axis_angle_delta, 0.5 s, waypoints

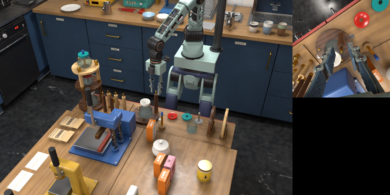R 479 -89 182, 1 0 -100, 27 96 0, 33. Base. Camera 1775 401 1172, -74 -31 -60, -37 93 -3

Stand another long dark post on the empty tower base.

position: 1.5 -3.5 4.8; rotation: 0.00 0.01 1.00 41.5; gripper: 3.6
base: 0.0 0.0 0.0
